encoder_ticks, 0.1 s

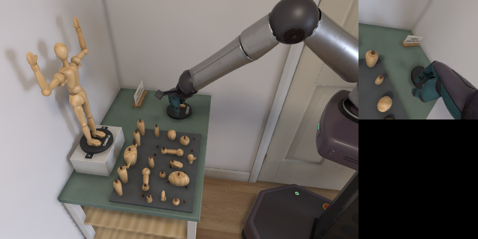R joints -37 60 -25 81 -27 25 84, 658 133 100, 0 -2 -100, 83 -56 1, 8, tips 15 31 125, 16 63 126, 6 44 74, -10 40 66, -21 39 59. Torso joints 680. Camera 218 763 745, 41 -62 -67, -84 -55 -1
1628,2731,1761,2969,1741,2335,3002,8,15,31,125,16,63,126,6,44,74,-10,40,66,-21,39,59,680

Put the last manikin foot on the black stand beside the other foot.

1589,2700,1766,3034,1701,2243,2965,8,15,31,125,15,63,126,6,44,74,-10,40,66,-21,39,59,680
